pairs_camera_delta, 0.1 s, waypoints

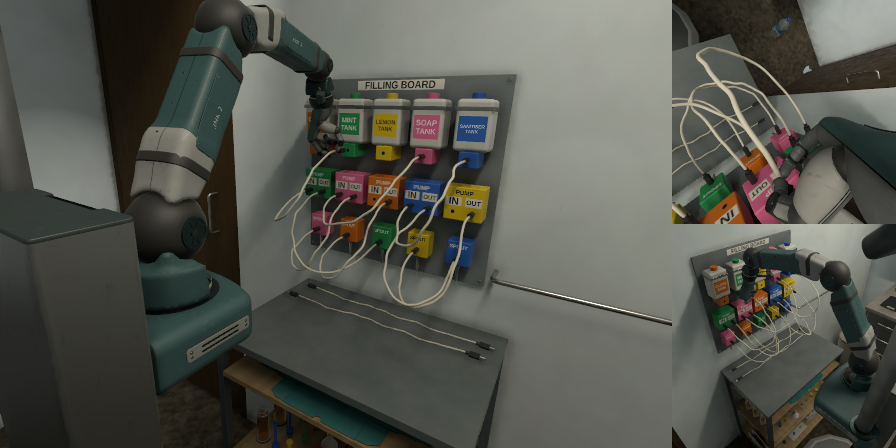R 3 -198 1041, 65 71 27, -70 42 58, 0, tips 18 35 107, 19 50 108, 7 45 62. Base. Camera 591, 3 -96 -28

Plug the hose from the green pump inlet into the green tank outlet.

position x=+1 y=+0 z=+0 rotation rx=-0.1 ry=+0.0 rz=+0.0 grip=+1 thumb thumb_x=+1 thumb_y=+9 thumb_z=-4 index index_x=+2 index_y=-7 index_z=-4 middle middle_x=+0 middle_y=+0 middle_z=+0 | base forward=+0 left=+0 turn_left=+0.0
